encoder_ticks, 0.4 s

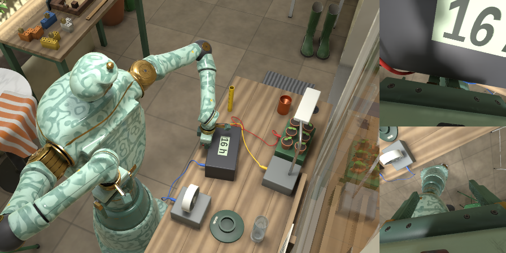R joints 135 52 -97 129 -94 116 -142, 301 -198 404, 0 0 -100, 0 -100 0, 110. L joints 61 77 -93 126 85 -79 101, 292 339 48, -2 -1 -100, 39 -92 0, 11. Torso joints 416. Base. Camera 821 -502 1511, -36 48 -80, 82 57 -2
3579,2639,944,3511,983,3369,429,110,2739,2924,990,3485,3016,1144,3195,11,416,0,0,2048

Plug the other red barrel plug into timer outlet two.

3580,2638,944,3511,983,3369,429,110,2738,2923,990,3483,3014,1145,3195,26,416,0,0,2048
